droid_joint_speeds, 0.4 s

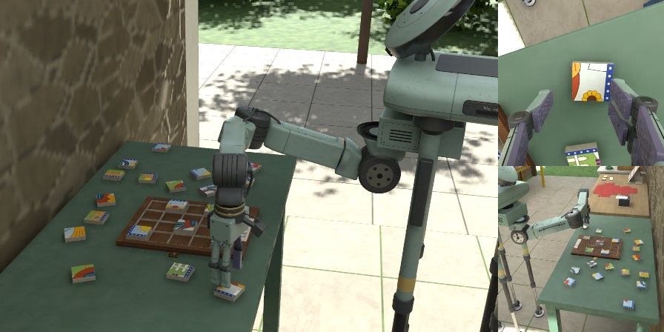R joints -13 106 -84 93 -73 95 -64, 472 462 891, 0 -1 -100, 14 99 -1, 63. Torso joints 572. Base. Camera 56 1573 1676, 29 -86 -41, -94 -33 2

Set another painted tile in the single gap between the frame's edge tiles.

[-0.09, -0.01, -0.04, -0.06, -0.02, -0.02, 0.07, 0.47, 0.000, 0.000, 0.000, 0.000]
